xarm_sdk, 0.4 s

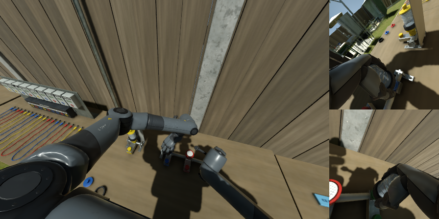R 477 -165 117, 1 0 -100, 85 -53 1, 58, tips 16 8 124, 27 81 125, 6 84 125, -15 77 121. L 477 96 114, 0 -2 -100, 80 -60 1, 58, tips 18 -8 124, 27 -83 125, 6 -82 124, -15 -77 121. Base. Camera 130 25 777, 70 21 -68, 29 -96 0
right.set_servo_cartesian([477.3, -164.8, 116.6, 179.5, -0.3, 57.7])
right.set_gripper_position(509)
right.move_thumb(16.3, 8.5, 123.5)
right.move_index(26.7, 81.5, 124.9)
right.move_middle(5.6, 83.6, 125.0)
right.move_ring(-15.3, 77.2, 121.0)
left.set_servo_cartesian([476.8, 96.2, 114.2, 179.3, 0.7, 53.4])
left.set_gripper_position(515)
left.move_thumb(18.0, -7.7, 123.7)
left.move_index(26.8, -82.6, 124.6)
left.move_middle(5.6, -82.2, 124.4)
left.move_ring(-15.3, -76.9, 121.5)
base.move(0.0, 0.0, 0.0)

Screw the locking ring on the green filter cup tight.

right.set_servo_cartesian([476.0, -165.3, 116.8, 179.3, 0.3, 107.0])
right.set_gripper_position(602)
right.move_thumb(16.3, 3.3, 123.5)
right.move_index(27.8, 88.0, 124.9)
right.move_middle(5.6, 87.7, 125.0)
right.move_ring(-16.4, 88.4, 121.0)
left.set_servo_cartesian([475.5, 96.8, 114.4, 180.3, 0.7, 101.1])
left.set_gripper_position(598)
left.move_thumb(17.1, -4.4, 123.7)
left.move_index(26.9, -88.2, 124.7)
left.move_middle(5.6, -87.8, 124.4)
left.move_ring(-16.3, -88.4, 121.5)
